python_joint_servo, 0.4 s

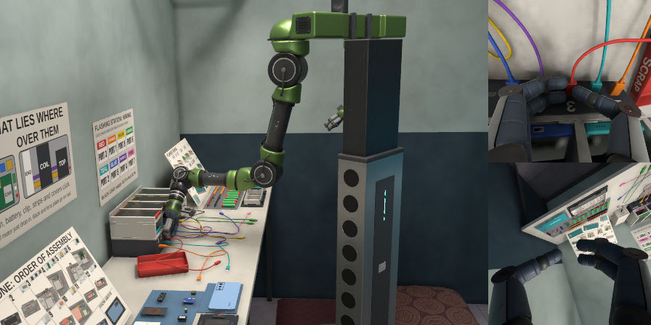R joints 56 3 131 27 -95 -136, 420 -454 331, 57 46 -68, -40 88 26, 19, tips 0 -19 130, 12 17 131, -12 18 130. L joints 28 7 82 -47 -89 -73, 430 517 38, 9 21 -97, -64 76 10, 6, tips 0 12 129, 12 -12 131, -12 -11 131. Torso joints 715. Base. Camera -1060 1514 735, 71 -67 -23, -69 -72 -3
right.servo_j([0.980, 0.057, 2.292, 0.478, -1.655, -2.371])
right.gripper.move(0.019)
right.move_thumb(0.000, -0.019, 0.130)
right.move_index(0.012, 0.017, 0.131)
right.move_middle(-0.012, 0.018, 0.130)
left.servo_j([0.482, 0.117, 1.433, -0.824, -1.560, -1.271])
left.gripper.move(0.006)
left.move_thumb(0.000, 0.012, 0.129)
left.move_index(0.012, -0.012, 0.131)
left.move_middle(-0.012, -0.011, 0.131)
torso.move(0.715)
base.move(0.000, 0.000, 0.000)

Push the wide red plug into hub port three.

right.move_index(0.012, 0.018, 0.131)
left.servo_j([0.483, 0.121, 1.427, -0.824, -1.559, -1.270])
left.gripper.move(0.016)
left.move_thumb(0.000, 0.018, 0.129)
left.move_index(0.012, -0.017, 0.130)
left.move_middle(-0.012, -0.017, 0.131)
